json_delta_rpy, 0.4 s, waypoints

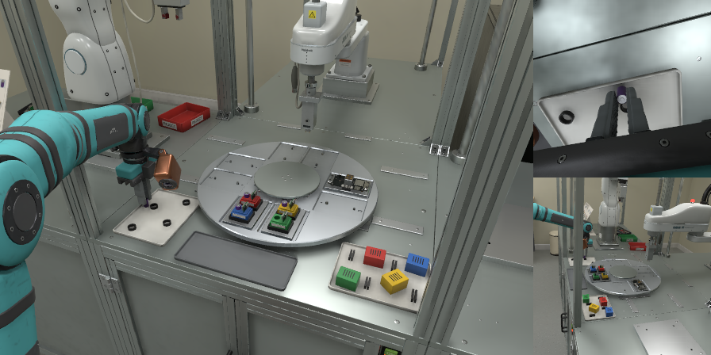R 812 22 32, 0 0 -100, 93 -36 0, 13. Base. Camera -47 -308 647, 84 0 -54, 0 -100 0

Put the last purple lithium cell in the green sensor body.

{"arm": {"position": {"x": -9.1, "y": -26.4, "z": 54.2}, "rotation": {"roll": 0.0, "pitch": -0.1, "yaw": 0.0}, "grip": 0.00}}
